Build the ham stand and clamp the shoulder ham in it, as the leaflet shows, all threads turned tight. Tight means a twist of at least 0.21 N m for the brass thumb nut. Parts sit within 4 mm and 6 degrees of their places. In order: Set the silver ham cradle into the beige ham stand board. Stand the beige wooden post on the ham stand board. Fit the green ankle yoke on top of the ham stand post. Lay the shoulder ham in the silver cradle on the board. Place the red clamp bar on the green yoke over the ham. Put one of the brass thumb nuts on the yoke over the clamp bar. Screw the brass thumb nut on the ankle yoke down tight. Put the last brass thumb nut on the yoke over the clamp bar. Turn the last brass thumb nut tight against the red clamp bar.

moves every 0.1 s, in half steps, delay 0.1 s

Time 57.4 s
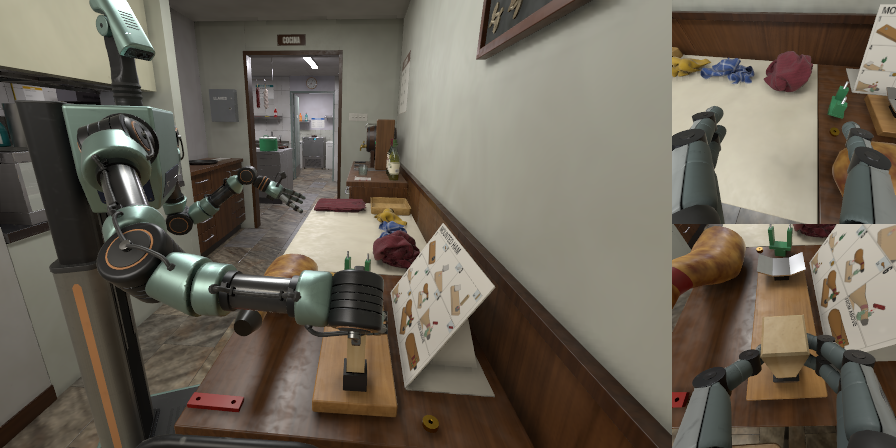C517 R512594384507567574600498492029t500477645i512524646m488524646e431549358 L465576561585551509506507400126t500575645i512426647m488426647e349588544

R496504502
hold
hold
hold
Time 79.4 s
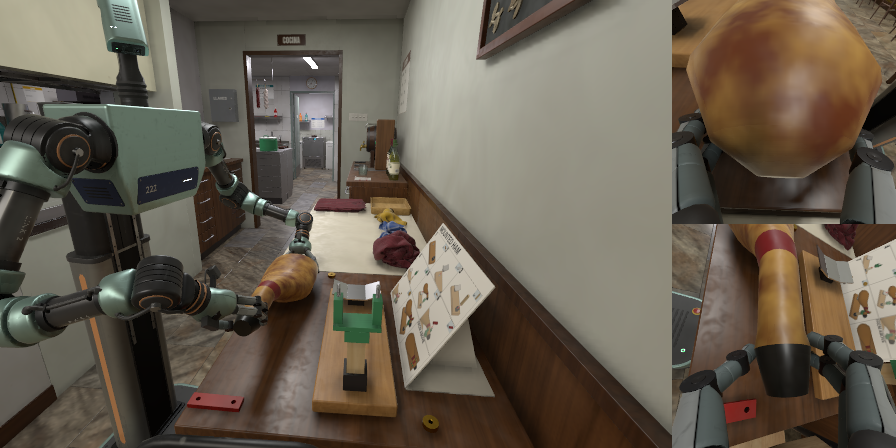C517 R455602398542570558588453492051t500462646i512532647m488528648e352576360 L465631520493557418400500508125t500571646i512418642m488440647e394569573

Rt500536488i500477494m500482493 Lt500490500i500500501m500512500
Rt500535487i500474492m500478492 Lt500492503i500505503m500504501
Rt500535487i500473492m500477492 Lt500482505i500517507m500513502
Lt500469505i500525508m500523501
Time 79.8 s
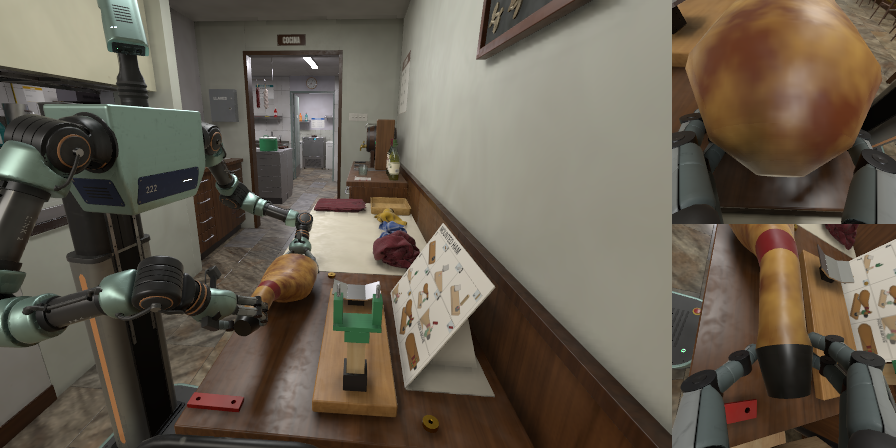C517 R455602398542570558588453492048t500466645i512532646m488529646e352577360 L465631521493557418400500508117t500566647i512419643m488445647e394569573

Rt500534488 Lt500466503i500526508m500526500
L499494494t500466500i500528508m500523498
Lt500467496i500532508m500520496
Lt500467495i500534508
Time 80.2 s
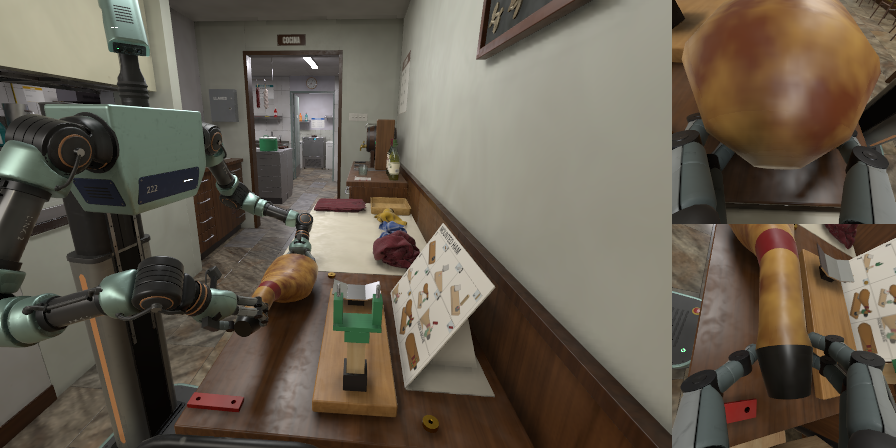C517 R455602398542570558588453492048t500466645i512532646m488529646e352576360 L464632522493558419400499508095t500555649i512425645m488460647e394569573

Lt500467494i500536507m500518496
Lt500467495m500515498
R498492503 L500482490
R498488503 L499476487
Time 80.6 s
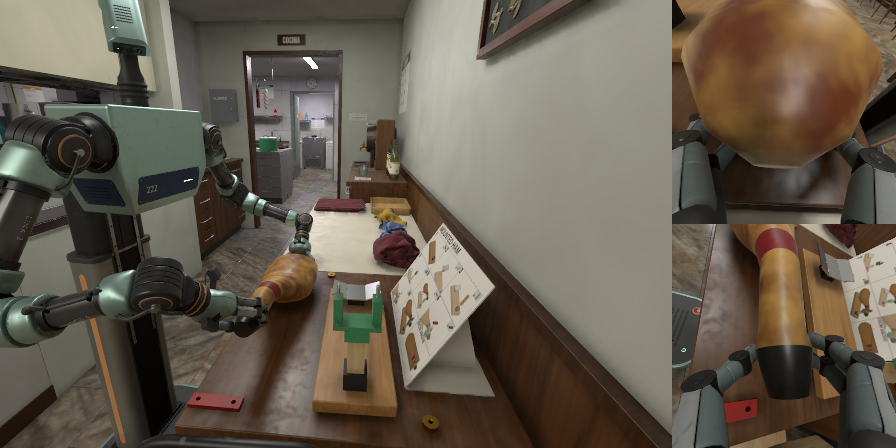C517 R455603398542570558588454492048t500465645i512532646m488529646e351576360 L464633521493558419400500508091t500554647i512427646m488463646e394569574

R499484504 L499470487i500532506m500517497
R498480506 L499462484
R499468504 L503448482
R504452501501498496500 L511434478
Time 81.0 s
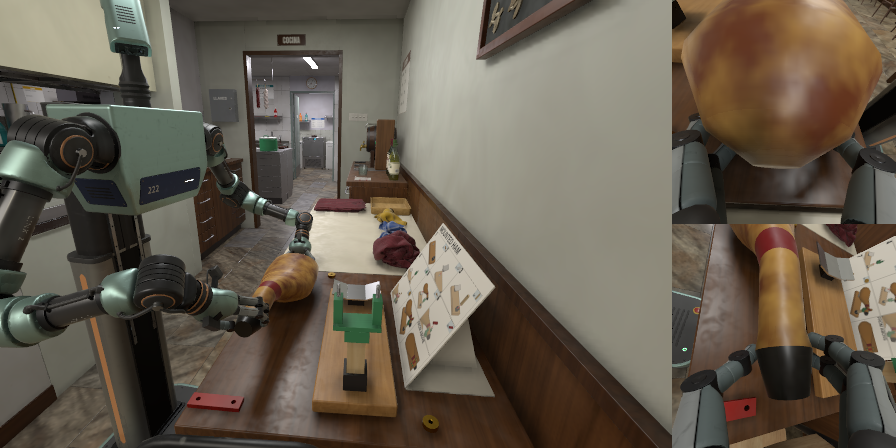C517 R455601397542570557589454492048t500465645i512532646m488529646e352575358 L465630521493559419400499507092t500554647i512427646m488463646e394567575

R520438493 L527424470
R540430482 L544416460
R555428476 L557412453
R559430474 L561412450
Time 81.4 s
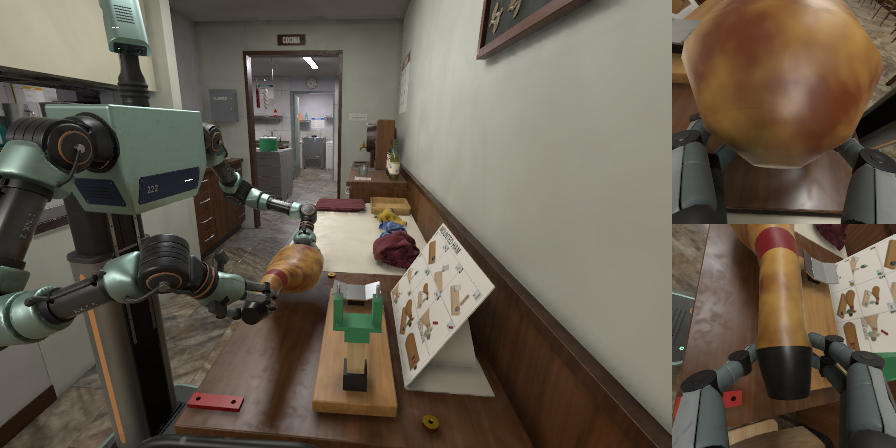C517 R464589393542571557588454492048t500465645i512532646m488529646e363574354 L473619516493559419400499507092t500554647i512427646m488463646e399567575

R558428475 L560412452
R555428476 L557412453
R555428476 L557412453
R556430474 L559414454
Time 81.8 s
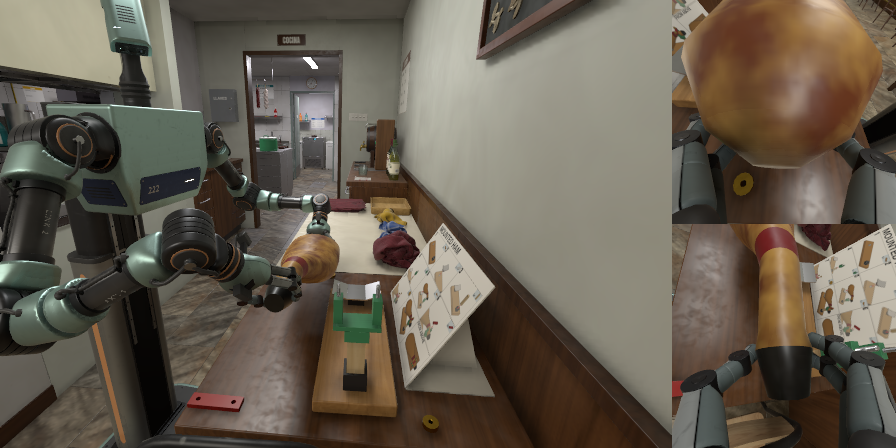C517 R477577385542571557589454492048t500465645i512532646m488529646e381572354 L487607509493559419400498507091t500554647i512427646m488463646e411571568

R562432473 L563414452
R562438473 L561420450
R563438472 L562422449
R564440470501496496500 L565424448496500495500
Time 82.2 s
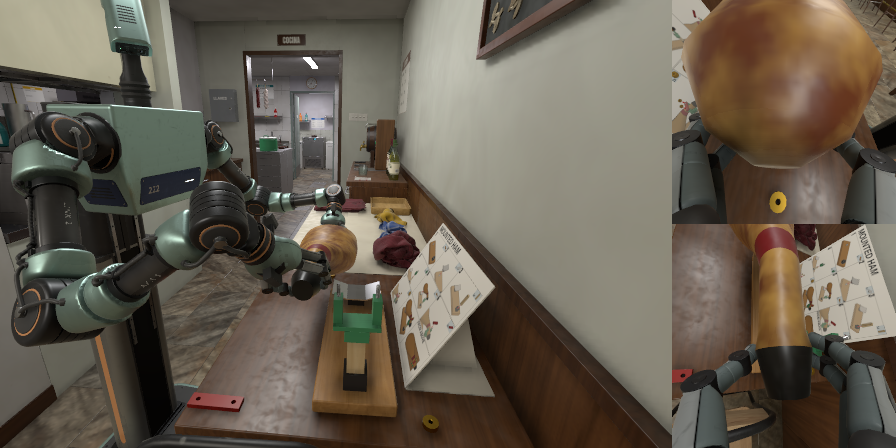C517 R492567377541570558589455492048t500465645i512532646m488529646e400566357 L501596501493559419400498507091t500554647i512427646m488463646e425572556

R568448468 L566430447
R571458468 L568440448
R561482475499496494500 L559464454
R547512483 L543492462496500495500
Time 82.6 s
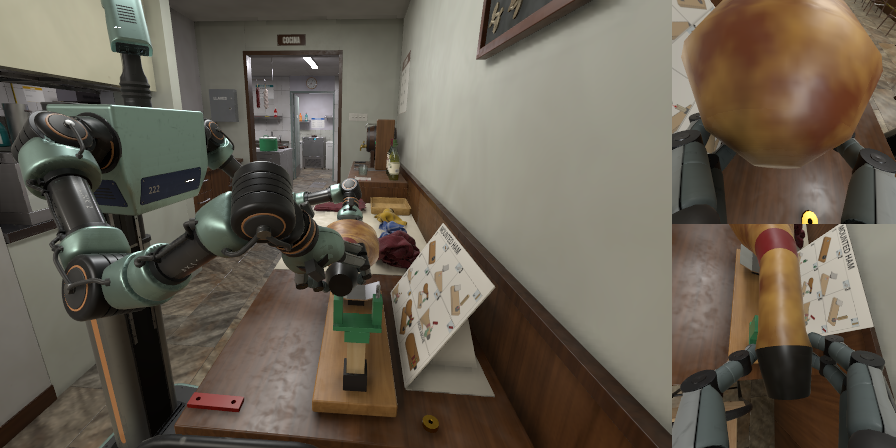C517 R508562369541570558589454493048t500465645i512532646m488529646e416556360 L516592493494559419400498506091t500553647i512427645m488463646e439569543

R524530495 L520512473
R504526505 L505510484
R493516510 L498486493
R491506513 L495476494
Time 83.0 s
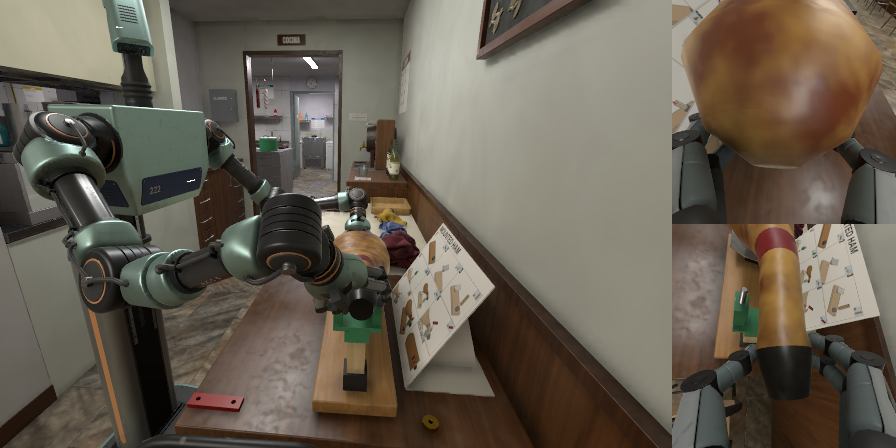C517 R512572367540571558589455493048t500465645i512532646m488529646e417556361 L519600491494559419400498506091t500554647i512427645m488463646e441569539

R493494510 L497472490
hold
R496484509
hold
